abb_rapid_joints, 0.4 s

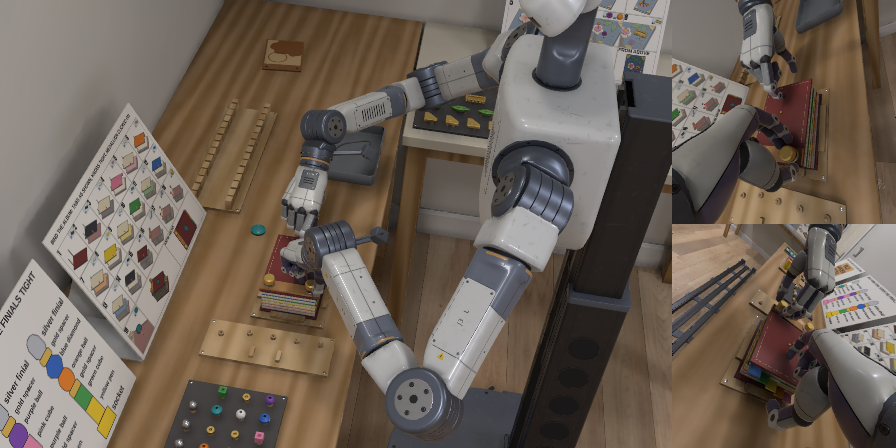R joints 37 36 -56 105 77 -58 -37, 449 -24 70, 1 18 -98, 9 98 18, 41, tips 15 8 117, 15 86 118, 6 43 74, -10 40 66, -21 39 60. L joints 26 49 -45 126 55 -65 -1, 416 125 89, 0 1 -100, -54 84 1, 28, tips 15 -25 124, 24 -69 125, 6 -68 125, -10 -40 64, -21 -39 57. Torso joints 735. Base. Camera 230 1342 1325, 9 -75 -66, -98 -17 6
T_ROB_R: MoveAbsJ [37.4,35.8,-55.8,105.4,77.0,-57.6,-37.1], vmax, fine, tool0;
T_ROB_R: g_MoveTo 41.3;
T_ROB_R: Set_thumb [15.2,8.3,117.2];
T_ROB_R: Set_index [14.8,85.9,117.9];
T_ROB_R: Set_middle [6.1,43.3,74.0];
T_ROB_R: Set_ring [-9.8,40.3,66.0];
T_ROB_R: Set_little [-21.5,38.8,59.6];
T_ROB_L: MoveAbsJ [25.8,49.3,-44.7,125.5,54.7,-65.1,-1.5], vmax, fine, tool0;
T_ROB_L: g_MoveTo 27.8;
T_ROB_L: Set_thumb [15.5,-25.4,124.1];
T_ROB_L: Set_index [23.8,-68.6,125.3];
T_ROB_L: Set_middle [5.7,-67.9,124.9];
T_ROB_L: Set_ring [-9.9,-40.1,64.4];
T_ROB_L: Set_little [-21.4,-38.8,57.0];
Set_torso [734.6];
Set_base [0.0,0.0,0.0];

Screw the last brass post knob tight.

T_ROB_R: MoveAbsJ [37.3,35.8,-55.8,105.3,76.9,-57.6,-37.2], vmax, fine, tool0;
T_ROB_R: g_MoveTo 41.0;
T_ROB_R: Set_thumb [14.9,8.6,117.5];
T_ROB_R: Set_index [14.9,85.8,118.0];
T_ROB_R: Set_middle [6.1,43.3,74.1];
T_ROB_R: Set_ring [-9.9,40.3,65.8];
T_ROB_R: Set_little [-21.3,38.8,59.7];
T_ROB_L: MoveAbsJ [15.9,33.8,-42.9,133.8,9.9,-92.4,48.2], vmax, fine, tool0;
T_ROB_L: g_MoveTo 27.5;
T_ROB_L: Set_thumb [15.7,-25.9,124.1];
T_ROB_L: Set_index [23.9,-68.5,125.3];
T_ROB_L: Set_middle [5.7,-68.1,125.0];
T_ROB_L: Set_ring [-9.8,-40.2,65.9];
T_ROB_L: Set_little [-20.9,-38.3,58.1];
Set_base [0.0,0.1,0.0];
